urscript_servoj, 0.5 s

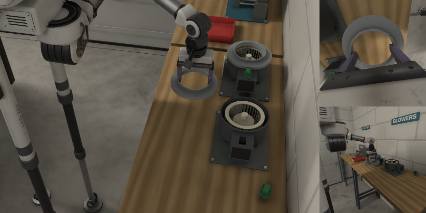R joints -89 101 99 121 86 77 56, 603 205 111, 0 1 -100, -100 -5 0, 93. Torso joints 673. Base. Camera 717 -874 1035, -16 70 -70, 98 21 -1
servoj([-1.5467, 1.7608, 1.7318, 2.1124, 1.4969, 1.3401, 0.9790])
rq_move(40)
set_torso([0.673])
set_base([0.000, 0.000, 0.0000])

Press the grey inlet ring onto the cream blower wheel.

servoj([-1.2242, 1.7752, 1.6884, 1.8827, 1.4181, 1.4022, 0.8875])
rq_move(16)
